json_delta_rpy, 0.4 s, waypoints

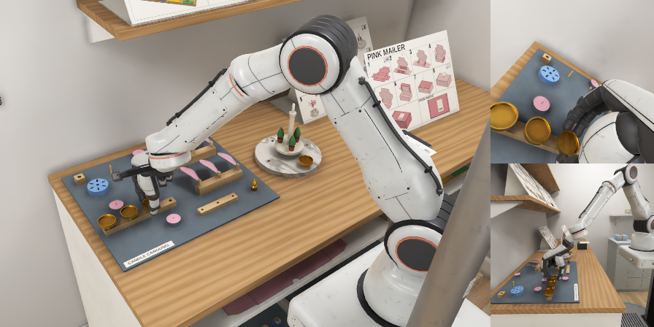R 677 230 53, 2 -1 -100, 98 -19 2, 38, tips 21 35 177, 34 94 178, 9 95 178, -14 57 92, -30 56 83. Base. Camera -215 617 898, 63 -49 -60, -59 -80 4

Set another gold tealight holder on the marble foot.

{"arm": {"position": {"x": 0.2, "y": 0.2, "z": 10.3}, "grip": 0.16, "thumb": {"thumb_x": 1.1, "thumb_y": 12.4, "thumb_z": -2.6}, "index": {"index_x": -0.6, "index_y": -6.4, "index_z": -1.2}, "middle": {"middle_x": 0.0, "middle_y": -5.6, "middle_z": -1.6}, "ring": {"ring_x": 0.1, "ring_y": 0.3, "ring_z": -6.7}, "little": {"little_x": 1.1, "little_y": 1.1, "little_z": -5.1}}}
